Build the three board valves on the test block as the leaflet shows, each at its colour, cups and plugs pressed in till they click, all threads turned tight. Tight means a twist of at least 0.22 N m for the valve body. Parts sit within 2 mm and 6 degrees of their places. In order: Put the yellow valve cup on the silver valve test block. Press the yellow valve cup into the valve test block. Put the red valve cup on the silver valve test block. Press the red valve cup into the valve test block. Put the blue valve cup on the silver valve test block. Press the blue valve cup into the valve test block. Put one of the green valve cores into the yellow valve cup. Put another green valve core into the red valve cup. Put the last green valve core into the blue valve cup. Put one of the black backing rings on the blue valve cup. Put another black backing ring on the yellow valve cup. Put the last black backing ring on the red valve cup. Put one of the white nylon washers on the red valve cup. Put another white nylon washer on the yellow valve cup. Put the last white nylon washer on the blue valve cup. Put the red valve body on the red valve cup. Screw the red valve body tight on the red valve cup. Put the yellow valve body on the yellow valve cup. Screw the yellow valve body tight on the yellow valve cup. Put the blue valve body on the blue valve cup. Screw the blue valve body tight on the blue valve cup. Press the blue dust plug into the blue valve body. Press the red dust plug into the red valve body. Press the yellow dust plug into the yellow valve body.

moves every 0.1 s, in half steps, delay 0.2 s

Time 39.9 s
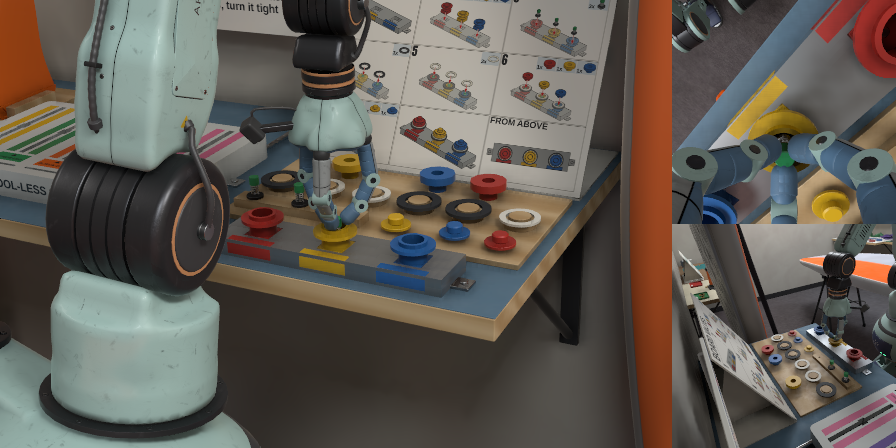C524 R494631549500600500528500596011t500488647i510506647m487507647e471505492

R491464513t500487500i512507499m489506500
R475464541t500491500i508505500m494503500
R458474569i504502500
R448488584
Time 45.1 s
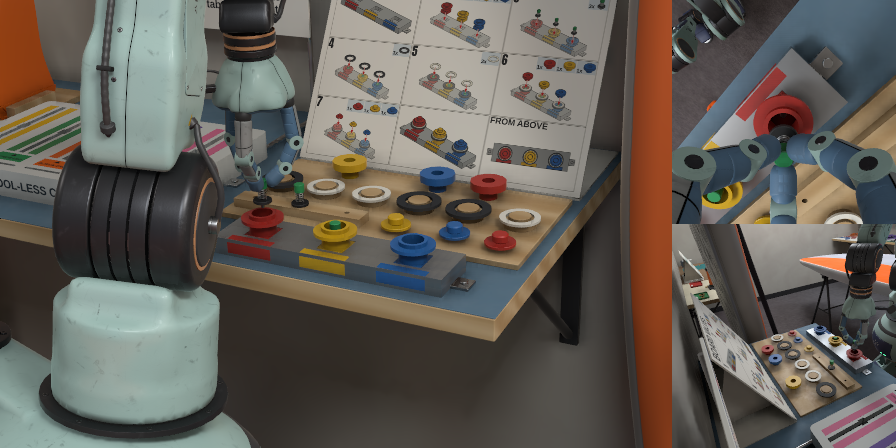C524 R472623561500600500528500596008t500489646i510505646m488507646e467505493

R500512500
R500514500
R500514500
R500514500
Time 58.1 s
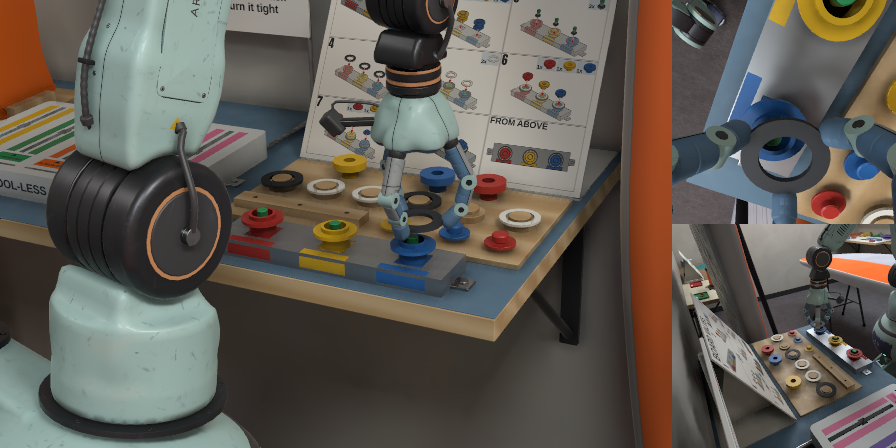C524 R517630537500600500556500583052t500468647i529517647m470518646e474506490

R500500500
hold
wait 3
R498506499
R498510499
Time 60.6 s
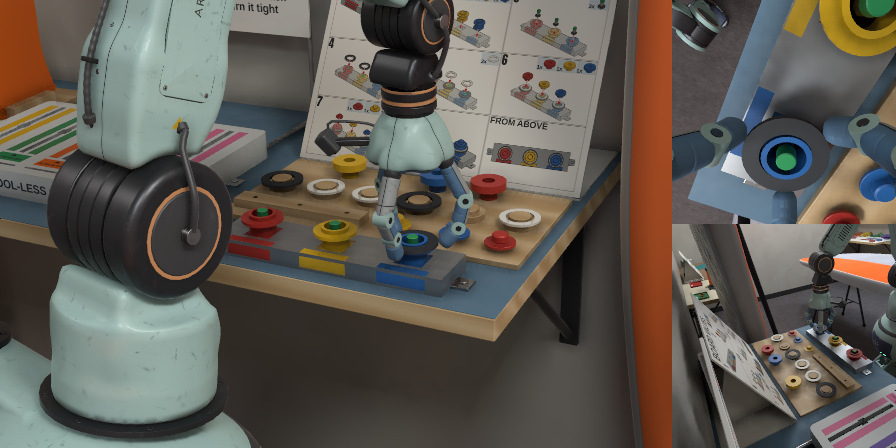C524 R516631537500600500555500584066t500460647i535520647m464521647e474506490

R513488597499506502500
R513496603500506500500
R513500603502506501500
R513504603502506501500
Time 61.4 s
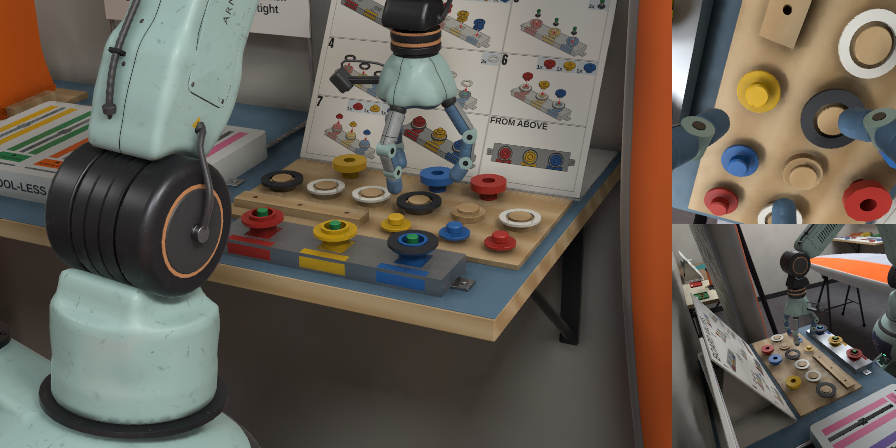C524 R521628575500600499561501579078t500453647i541524647m459524647e485518514

R502524510
hold
hold
hold
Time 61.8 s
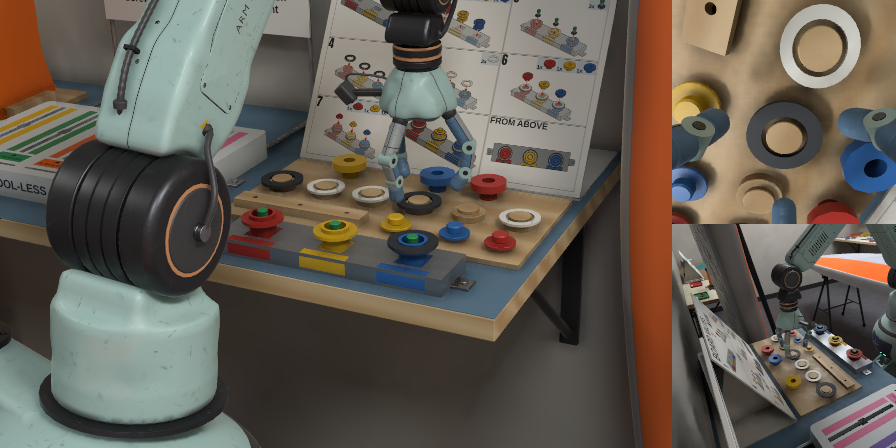C524 R521635581500600500563500578078t500453647i541524647m459524647e486522518

R500514500t500505500i496497500m504497500
R500526500
R500526500t500505500i495498500m504497500
R500520500t500505500i495498500m505498500
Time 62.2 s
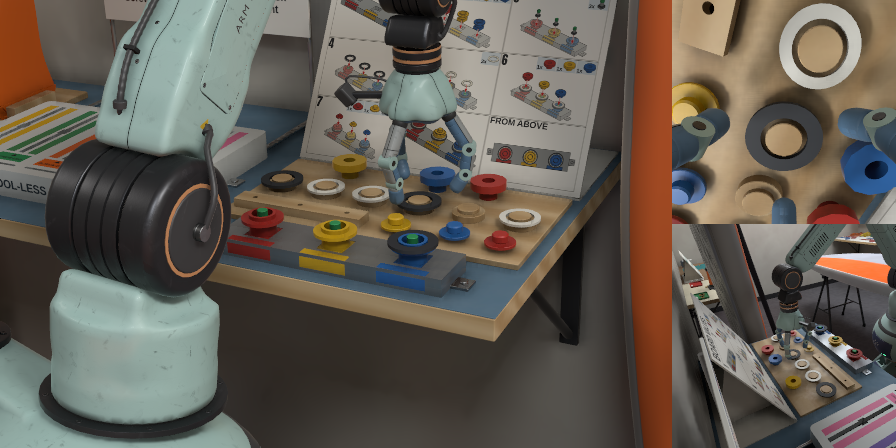C524 R521636581500600500563500578074t500455647i539522647m461522647e487523519

R500512500t500505500i495497500m505498500
Rt500506500i495497500m505498500
Rt500506500i495497500m505497500
R500500500t500506500i494497500m505497500
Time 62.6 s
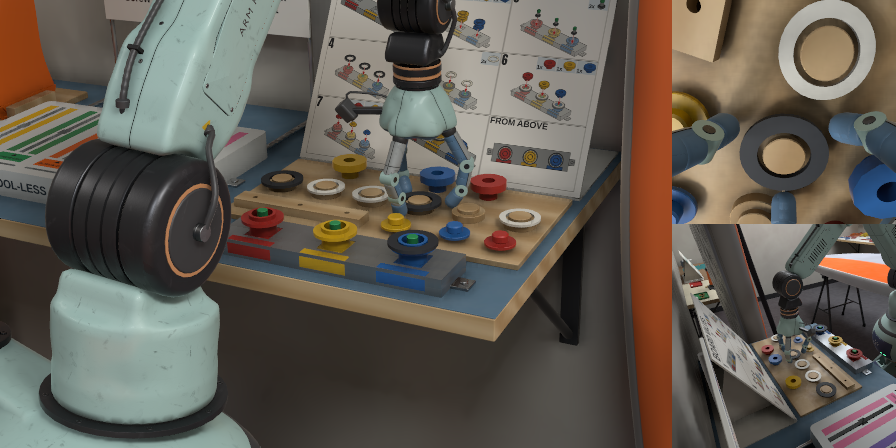C524 R521640581500600500563500578061t500462647i533519647m467519647e488524520

Rt500506500i494497500m505497500
Rt500502499i498499499m501499499
Rt500504498i494496497m506496498
Rt500508497i490493496m510494496
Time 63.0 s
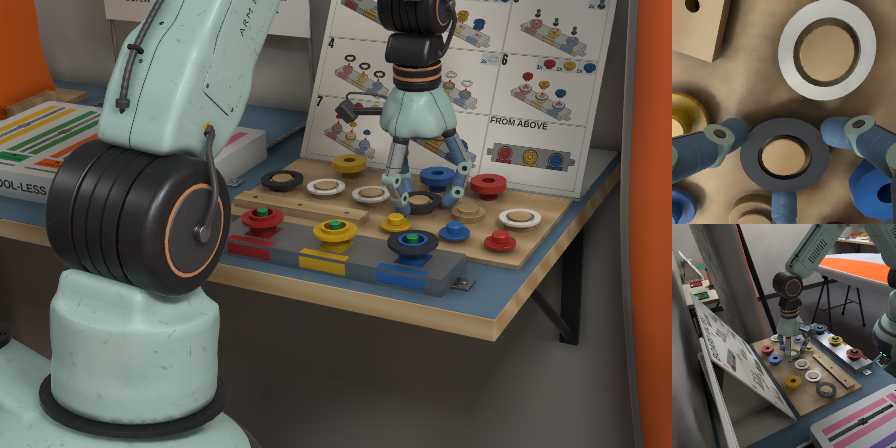C524 R521640581500600500563500578053t500466647i530518648m470518647e488524520

Rt500510497i488492496m512493496
R500498500i488493496
R498480499
R496460495
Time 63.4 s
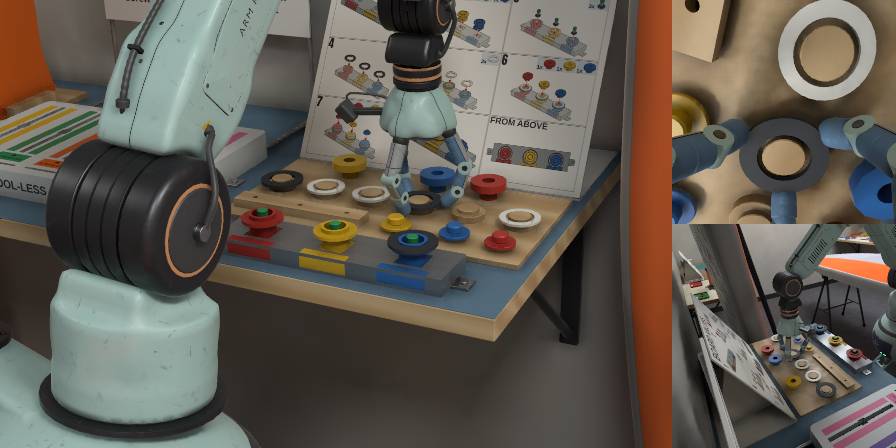C524 R521640581500600500563500578051t500467646i529517646m471517646e488524520

R482446477
R467444459
R451458441
R441476431
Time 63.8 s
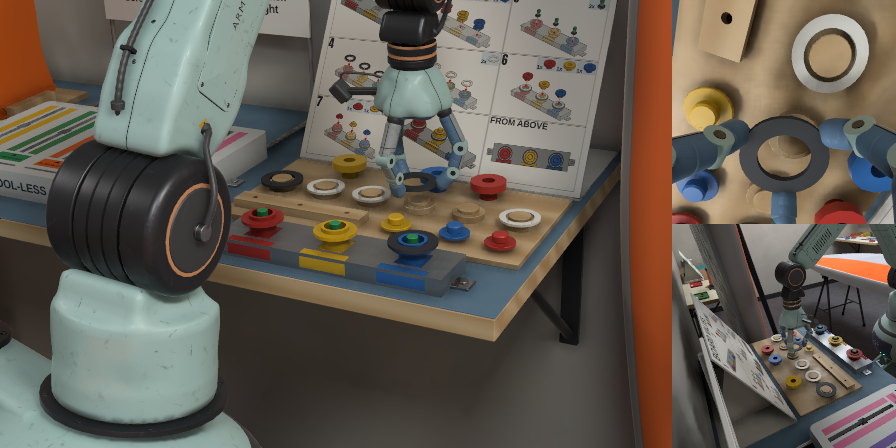C524 R518630576500600500563499578051t500467646i529517646m471517646e483517512

R435492424
R435500424
R440504429
R444508433
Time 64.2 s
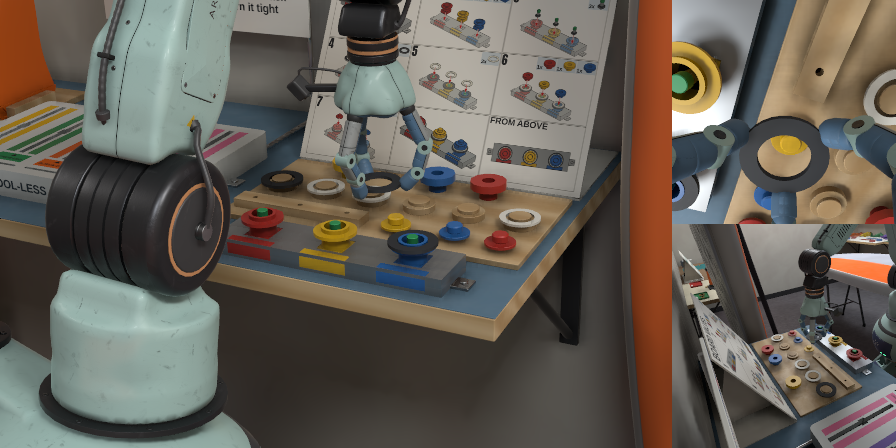C524 R504627561501600501563499578051t500467646i529517646m471517646e475508499

R458514450
R473518468
R488514485
R496506495499500502500
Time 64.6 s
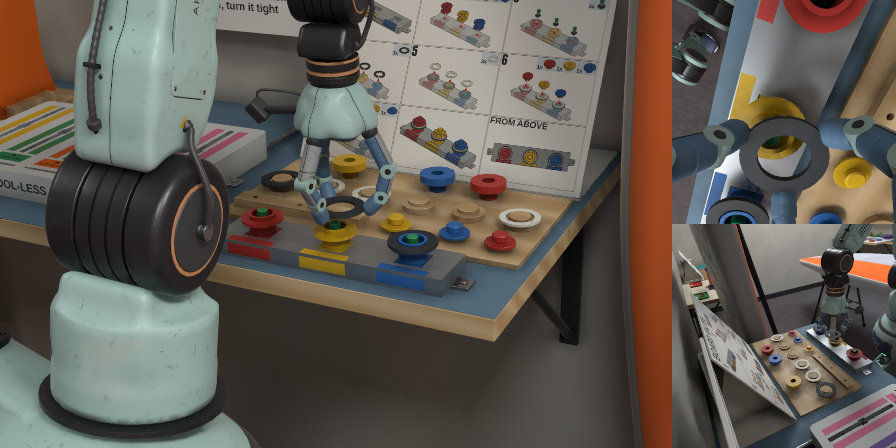C524 R495630549501600500563499578051t500467646i529517646m471517646e470505492

hold
hold
hold
hold
hold
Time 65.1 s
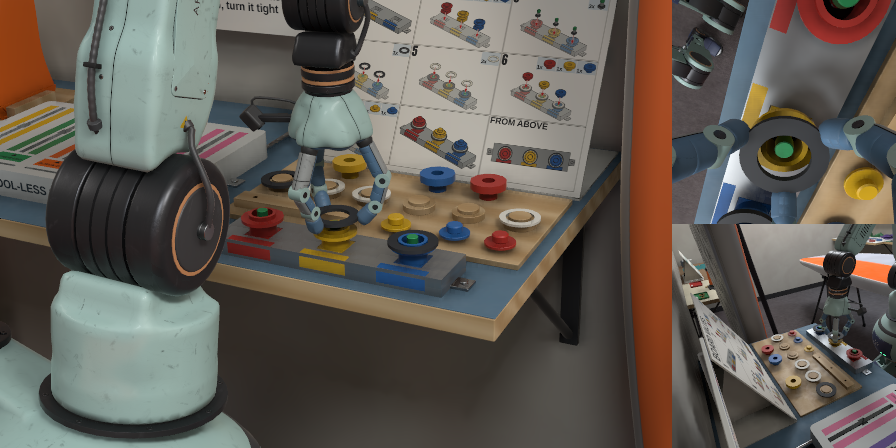C524 R494630549500600500563500578051t500467646i529517646m471517646e470505492

R500504500
R500510500
R500510500
R500508500
R500506500
R500508500
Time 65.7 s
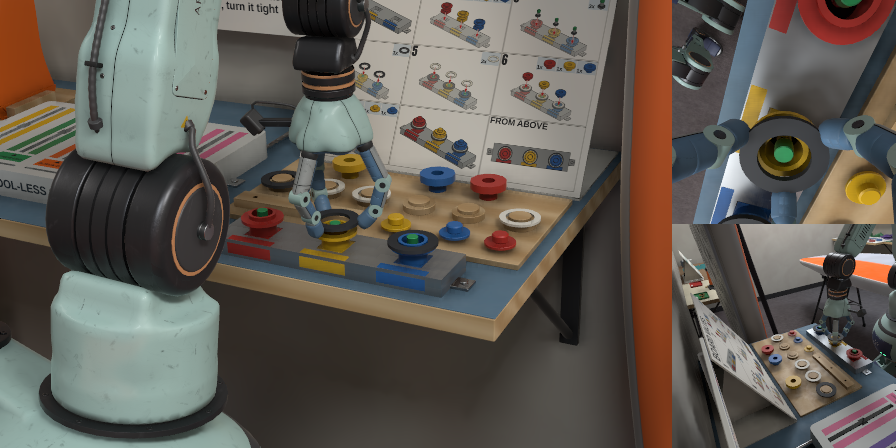C524 R494632549500600500563500578051t500467646i529517646m471517646e471506493

R500506500
R500506500
hold
R500504500
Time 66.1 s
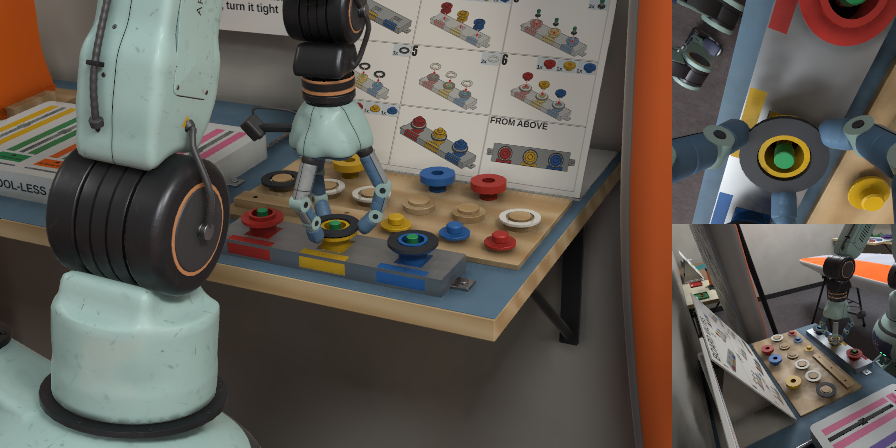C524 R494633549500600500563500578051t500467646i529517646m471517646e472506494

hold
hold
hold
Rt500505499i494497499m506497499
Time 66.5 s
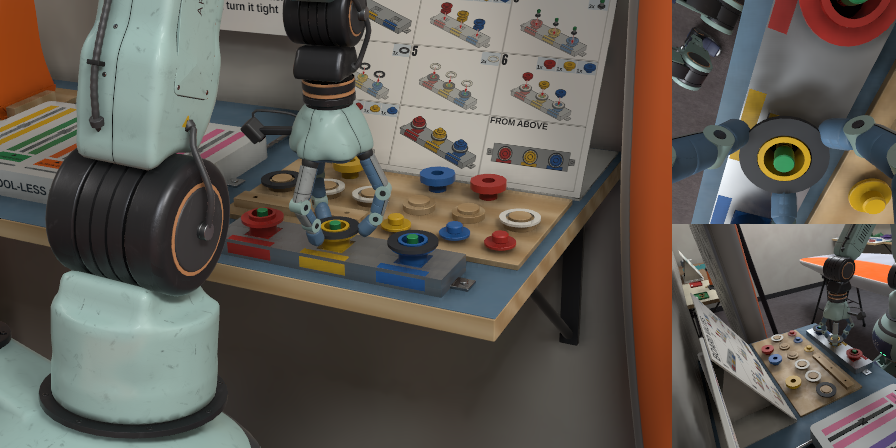C524 R494634549500600500563500578051t500467646i529517646m471517646e472506494

R500500500500498500500t500500499i499500500m501500500
Rt500498500i502501500m498501500
R500496500t500496500i504502500m496502500
R499480502500498500500t500489501i509505500m491505500
R496462512500496500500t500488500i510506500m490506500
R486464545500496500500m493504500
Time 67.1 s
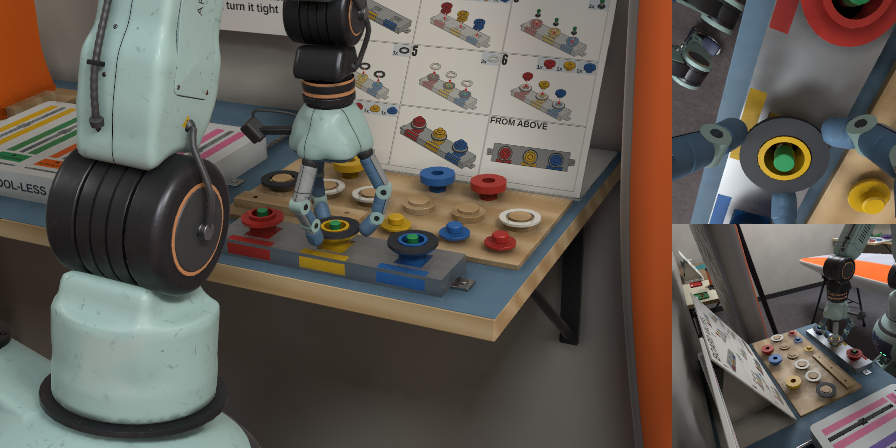C524 R494632549500600500562500579061t500462647i533519647m466519646e471506493

R476478578500494500500i504502500
R471492597500492500500t500499500
R468498603500492500500
R467500604500492500500
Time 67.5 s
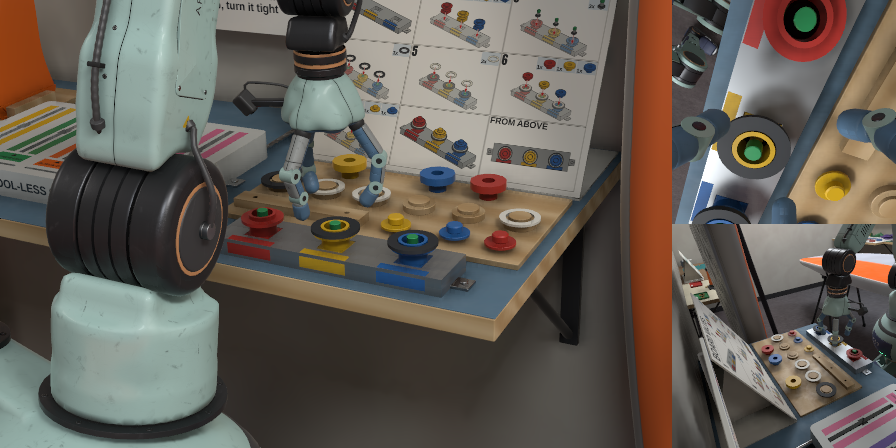C524 R491627561500600500559500581078t500453646i540523647m460523646e471508499

R468500603502492501500
R469500601502492501500
R469502601502492501500
R469512596502492501500
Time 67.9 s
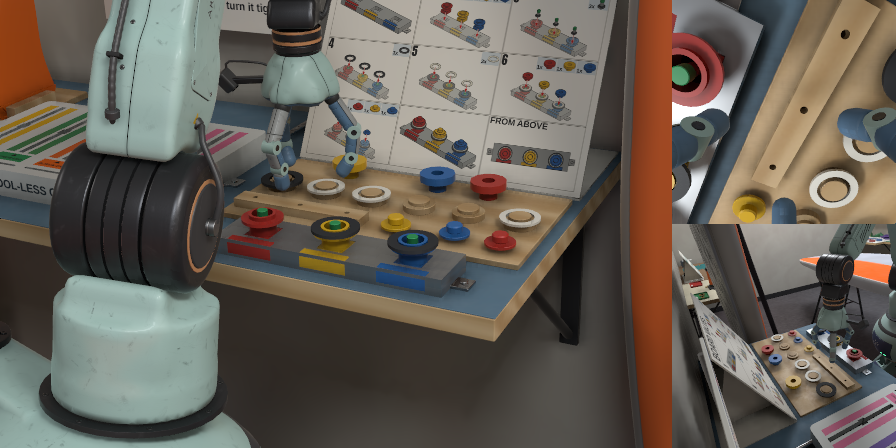C524 R483627583500600499554500584078t500453646i541523647m460523646e471515514

R472524587502492501500
R480534562
R490538533
R496524512503498499500
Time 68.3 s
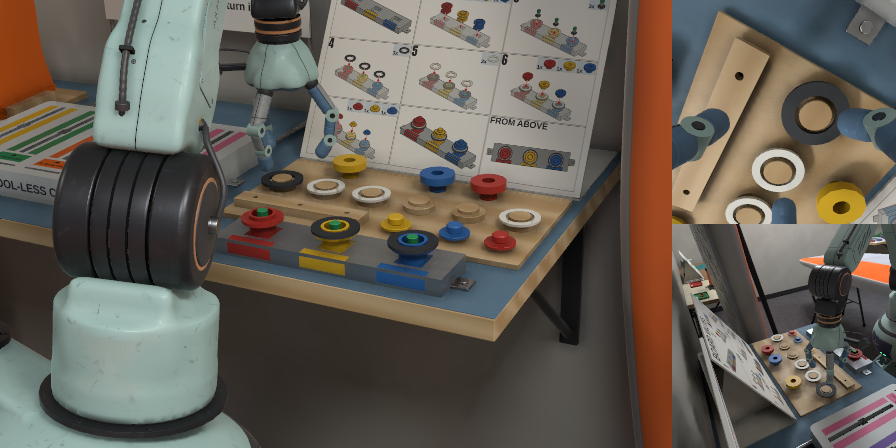C524 R477630603500600499549501587078t500453646i541523647m460523646e470524528

hold
hold
R500512500t500505500i496498500m504497500
R500526500
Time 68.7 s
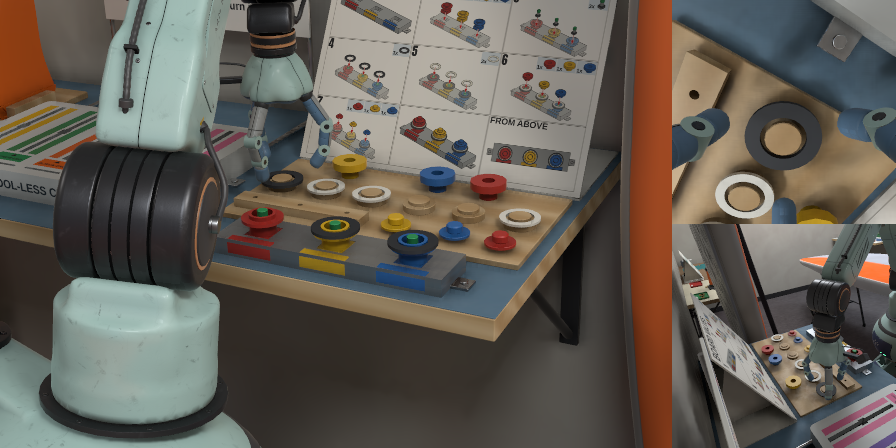C524 R476634605500600500548500588078t500453646i541523647m460523646e470526530

R500528500t500505500i496498500m504497500
R500522500t500505500i495497500m504498500
R501512498t500505500i495497500m504498500
Rt500505500i495497500m504498500
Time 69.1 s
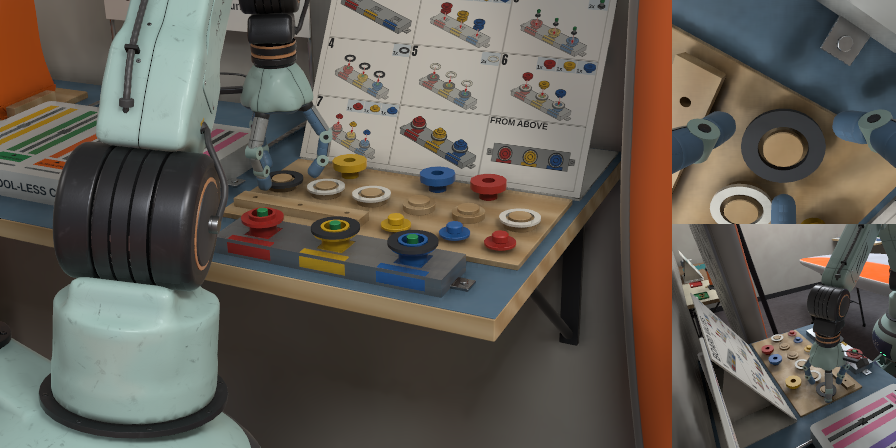C524 R476639605500600500548500588069t500458647i537521647m463521646e470528532

R500500500t500505500i495497500m504498500
Rt500505500i495497500m504498500
Rt500505500i495497500m504498500
Rt500501500i498499499m501500500
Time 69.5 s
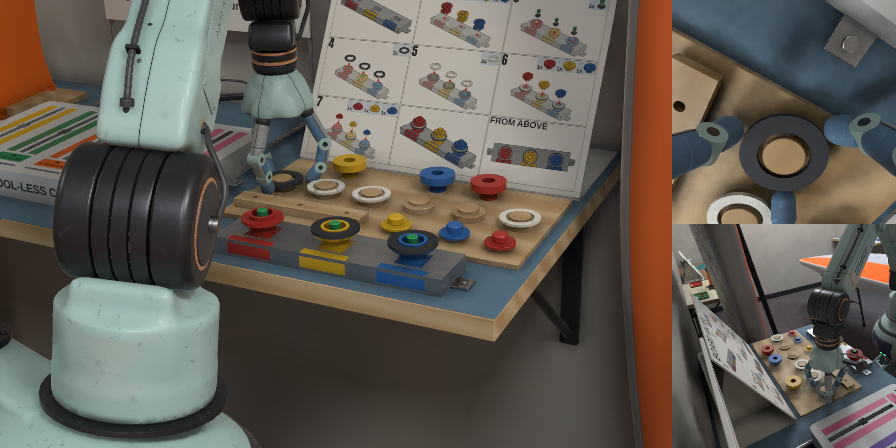C524 R476640605500600500548500588057t500464647i531518647m468518647e470528532

Rt500503499i494497498m505497499
Rt500507498i490494496m510494497
Rt500509497i488493496m512493496
R500498500
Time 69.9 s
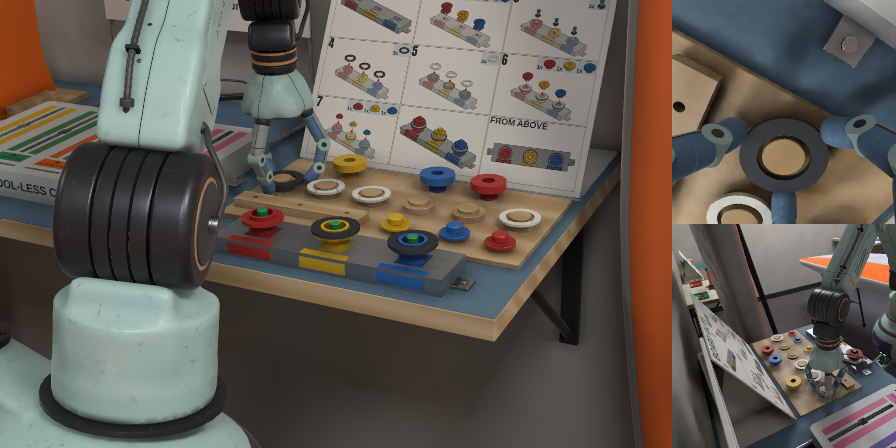C524 R476640605500600500548500588054t500465647i530517647m469518647e470528532

R501480498
R499460493
R497448467
R494446441
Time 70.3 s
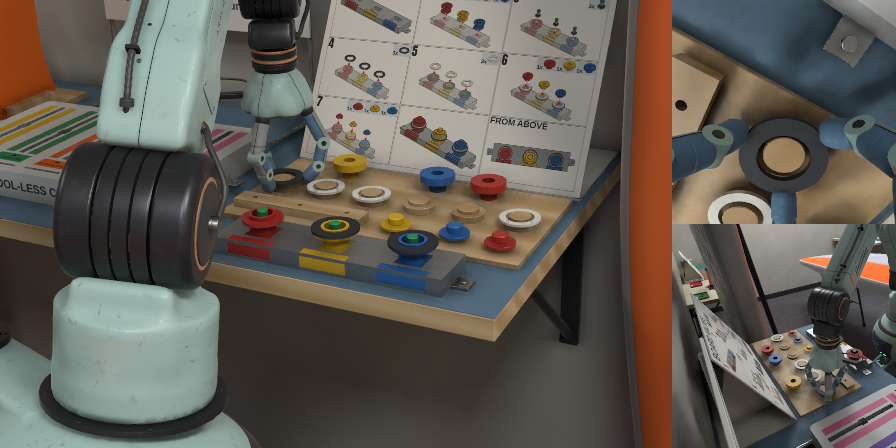C524 R476637605500600500548499588052t500466646i529517646m470518646e470526530

R493460418
R491480403
R491494399
R491500399
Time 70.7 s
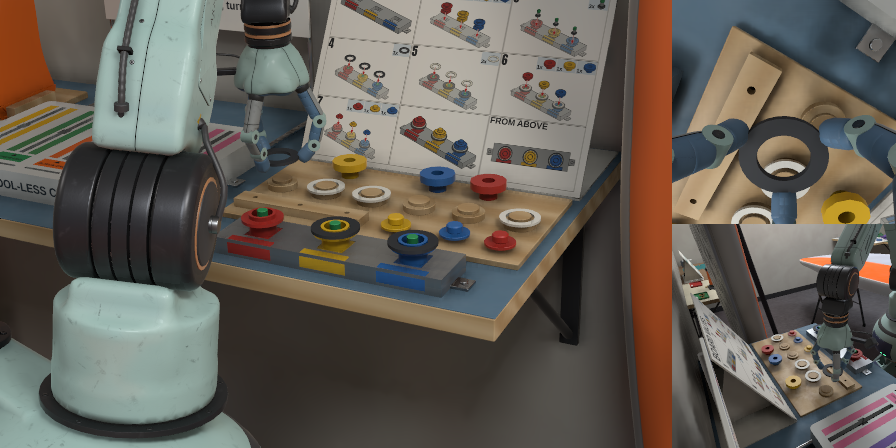C524 R474627588500600501548499588052t500466646i529517646m470518646e469515516

R492502402
R493506409
R493512431
R495516453
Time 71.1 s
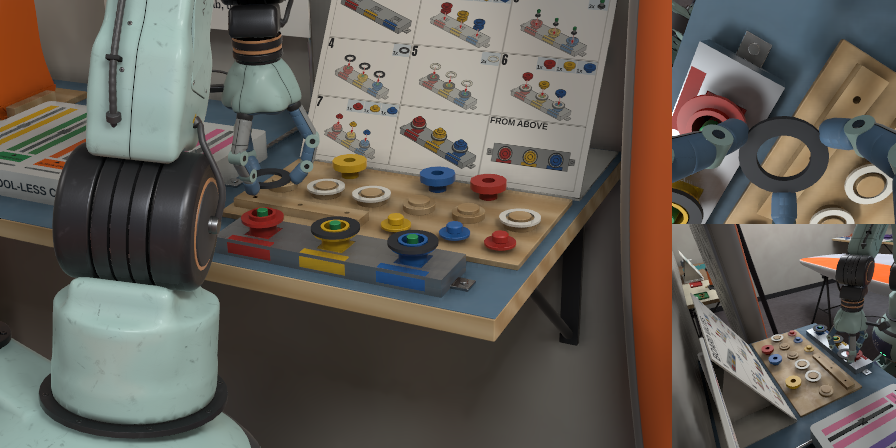C524 R473628570500600501548499588052t500466646i529517646m470518646e468508501

R498512477
hold
hold
hold
